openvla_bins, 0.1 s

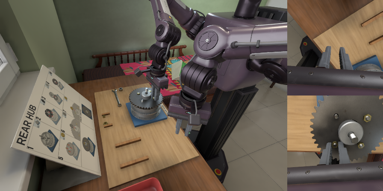R 55 5 683, -2 79 61, -45 -56 70, 14. L 128 117 481, -2 79 62, -96 -20 22, 19. Base. Camera 552, 2 -79 -61

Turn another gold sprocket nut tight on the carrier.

128 128 128 127 160 153 14 128 128 128 128 128 128 44 128 128 128
